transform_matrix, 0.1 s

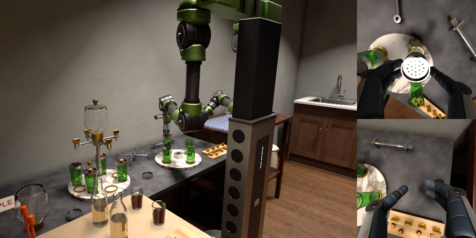R 409 -250 173, 48 13 -87, 26 -96 0, 34, tips 0 -26 146, 12 25 147, -12 25 146. L 438 32 146, 0 0 -100, 65 -76 0, 50, tips 0 33 145, 12 -35 147, -12 -34 147. Base. Camera -645 1049 608, 68 -70 -23, -71 -70 2
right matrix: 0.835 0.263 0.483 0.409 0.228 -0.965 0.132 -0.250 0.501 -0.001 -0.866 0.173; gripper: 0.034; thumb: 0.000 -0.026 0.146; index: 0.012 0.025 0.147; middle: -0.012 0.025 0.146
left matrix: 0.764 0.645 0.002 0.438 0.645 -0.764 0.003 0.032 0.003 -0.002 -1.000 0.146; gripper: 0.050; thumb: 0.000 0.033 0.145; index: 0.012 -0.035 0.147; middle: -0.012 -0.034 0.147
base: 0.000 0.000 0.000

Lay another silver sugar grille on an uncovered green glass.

right matrix: 0.835 0.263 0.484 0.409 0.228 -0.965 0.132 -0.250 0.501 0.000 -0.865 0.173; thumb: 0.000 -0.027 0.145; middle: -0.012 0.026 0.146
left matrix: 0.758 0.652 0.009 0.438 0.652 -0.758 0.000 0.032 0.007 0.005 -1.000 0.145; gripper: 0.036; thumb: 0.000 0.021 0.142; index: 0.012 -0.025 0.145; middle: -0.012 -0.025 0.145
